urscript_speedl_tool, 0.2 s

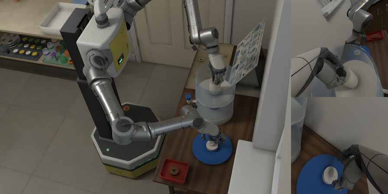R 146 1531 959, 2 100 0, 95 -2 -32, 65, tips 12 10 134, 25 91 135, 7 92 136, -11 44 72. L 188 1347 1206, 0 100 0, -32 0 95, 23, tips 15 -28 134, 26 -67 135, 7 -68 134, -11 -47 60. Base. Camera 2382, -10 76 64, 99 13 0

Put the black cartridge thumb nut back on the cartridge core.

speedl(in_tool([0.001, 0.000, 0.000, 0.00, 0.00, 0.00]), a=5) # right
rq_move(94) # right
set_thumb([0.000, 0.000, 0.000]) # right
set_index([0.000, 0.000, 0.000]) # right
set_middle([0.000, 0.000, 0.000]) # right
set_ring([0.000, 0.000, 0.000]) # right
speedl(in_tool([-0.002, 0.002, 0.005, 0.01, -0.01, 0.65]), a=5) # left
rq_move(235) # left
set_thumb([0.000, 0.000, 0.000]) # left
set_index([0.000, 0.000, 0.000]) # left
set_middle([0.001, -0.006, 0.003]) # left
set_ring([0.000, 0.000, 0.000]) # left
set_base([0.000, 0.000, 0.00])
